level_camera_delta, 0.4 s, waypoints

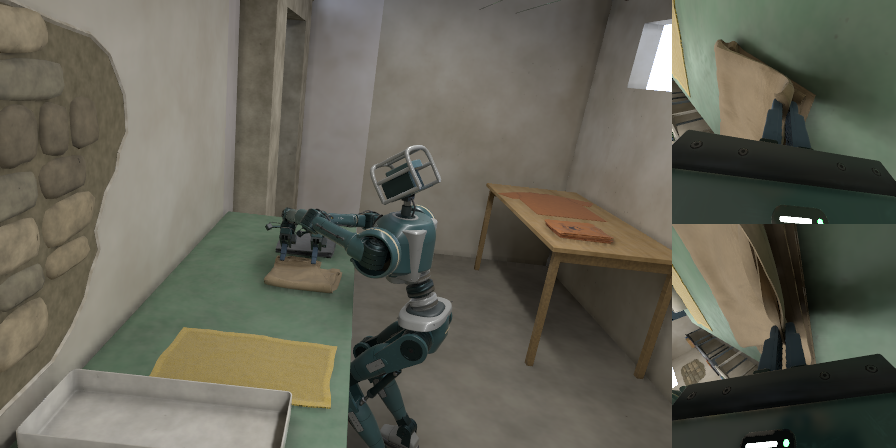R -15 824 1961, -4 74 -67, 5 67 74, 6. L -150 822 1965, -4 74 -67, 4 67 74, 7. Base. Camera 866, 3 31 95, 100 -10 0

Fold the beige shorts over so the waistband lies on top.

R500500500502500500518 L500500500502500500515 B500500500
